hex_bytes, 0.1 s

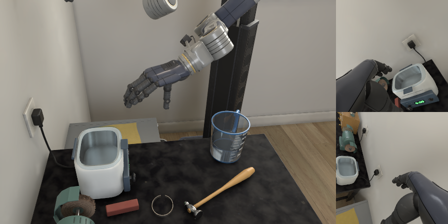R -236 216 906, 0 100 0, -60 0 -80, 96, tips 15 -12 123, 21 106 124, 4 106 125, -13 107 122, -28 104 102. L -45 435 663, -34 93 -13, 87 36 32, 96, tips 16 12 123, 21 -104 125, 4 -107 125, -13 -107 121, -28 -103 103. Camera 670, 1 57 82, 100 -2 0

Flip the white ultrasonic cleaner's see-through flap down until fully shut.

80080080080080080000080080080080080080080080080080080080080080080080B8017E5800800800000800800800800800800800800800800800800800800800
